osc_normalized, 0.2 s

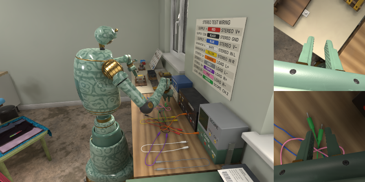R 528 -170 67, 31 26 -92, 63 -77 0, 23. L 465 316 175, 40 2 -91, 1 -100 -2, 23. Base. Camera -194 -1170 707, 37 84 -41, 90 -43 -7

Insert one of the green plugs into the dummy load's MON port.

[0.037, 0.158, -0.071, -0.005, 0.005, 0.101, 0.58, 0.000, 0.000, 0.000, 0.000, 0.000, 0.000, 0.59, 0.000, 0.000, 0.000]
